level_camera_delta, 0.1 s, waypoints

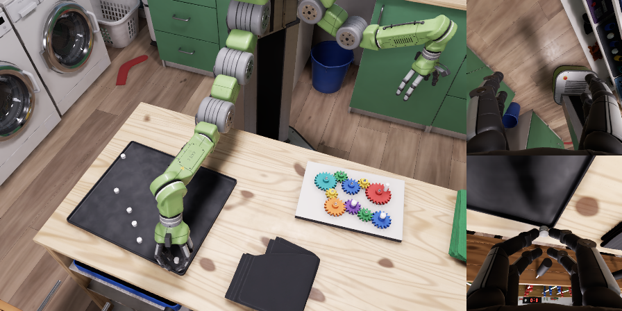R -212 1084 479, -4 92 -39, 100 0 -10, 13, tips 18 -15 146, 18 15 146, -18 12 145, -18 -11 146. L 654 1051 1149, 0 100 0, -85 0 -52, 126, tips 18 74 147, 18 -74 147, -18 -74 147, -18 74 147. Base. Camera 1148, -3 78 62, 100 4 0

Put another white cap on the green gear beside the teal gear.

R507481507500500500496t500501500i500498499r500500500 L501500500500500500500 B500500500
